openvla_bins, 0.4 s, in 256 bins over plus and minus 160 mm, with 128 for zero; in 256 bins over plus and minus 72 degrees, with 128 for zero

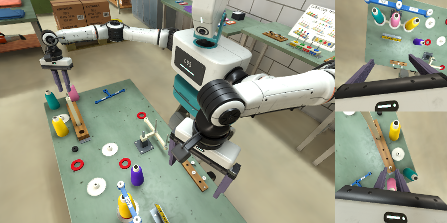R -544 -118 955, -6 82 57, -100 -1 -8, 29. L 70 169 478, -6 71 70, -79 -47 40, 128. Base. Camera 1499, 6 -71 -70

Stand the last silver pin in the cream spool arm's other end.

127 140 141 128 128 128 58 128 128 128 128 128 128 255 128 128 128
